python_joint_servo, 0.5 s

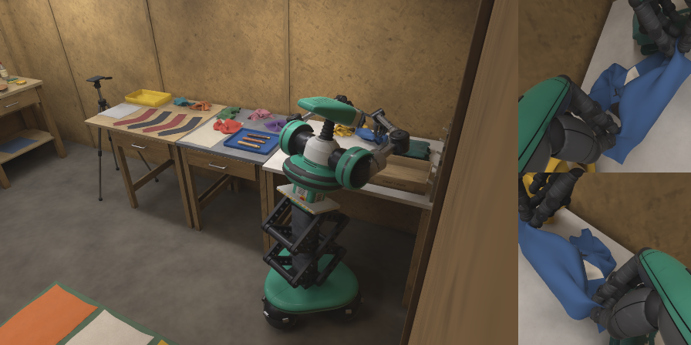R joints 113 5 -94 66 69 -57 50, 668 125 99, 7 8 -99, 93 35 10, 0, tips 15 36 124, 21 51 126, 4 51 125, -13 48 122, -28 49 109. L joints 88 51 -55 75 87 -67 -13, 681 267 99, 3 -12 -99, -85 52 -9, 0, tips 13 -39 124, 22 -49 125, 4 -51 125, -12 -47 122, -28 -49 110. Torso joints 140. Base. Camera -1108 -1144 1164, 49 70 -53, 80 -60 -5
right.servo_j([1.973, 0.080, -1.649, 1.153, 1.208, -0.994, 0.879])
right.gripper.move(0.000)
right.move_thumb(0.015, 0.036, 0.124)
right.move_index(0.021, 0.051, 0.126)
right.move_middle(0.004, 0.051, 0.125)
right.move_ring(-0.013, 0.048, 0.122)
right.move_little(-0.028, 0.049, 0.109)
left.servo_j([1.528, 0.885, -0.965, 1.308, 1.526, -1.161, -0.224])
left.gripper.move(0.000)
left.move_thumb(0.013, -0.039, 0.124)
left.move_index(0.022, -0.049, 0.125)
left.move_middle(0.004, -0.051, 0.125)
left.move_ring(-0.012, -0.047, 0.122)
left.move_little(-0.028, -0.049, 0.110)
torso.move(0.140)
base.move(0.000, 0.000, 0.000)

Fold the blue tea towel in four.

right.servo_j([2.088, 0.140, -1.592, 1.297, 1.146, -1.084, 1.040])
right.move_thumb(0.019, 0.068, 0.110)
right.move_index(0.019, 0.032, 0.117)
right.move_middle(0.005, 0.042, 0.120)
right.move_ring(-0.013, 0.047, 0.122)
left.servo_j([1.593, 1.004, -0.918, 1.469, 1.512, -1.154, -0.041])
left.move_thumb(0.019, -0.070, 0.109)
left.move_index(0.018, -0.031, 0.116)
left.move_middle(0.004, -0.042, 0.121)
left.move_little(-0.028, -0.049, 0.109)
